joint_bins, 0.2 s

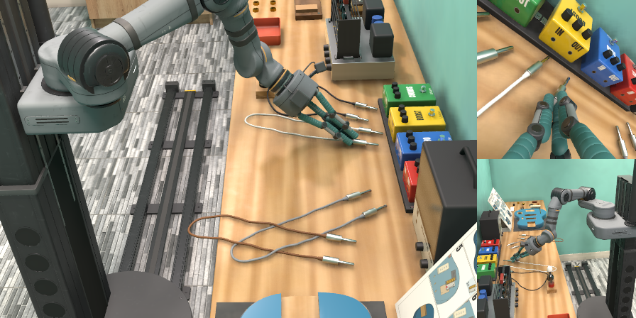R joints 56 -100 71 89 90 -53 81, 656 75 22, 76 -23 -61, 58 -18 79, 8. Torso joints 796. Base. Camera 497 -1173 884, -7 80 -59, 100 4 -6

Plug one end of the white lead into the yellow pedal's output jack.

148 119 118 137 87 141 130 1 128 128 128 128
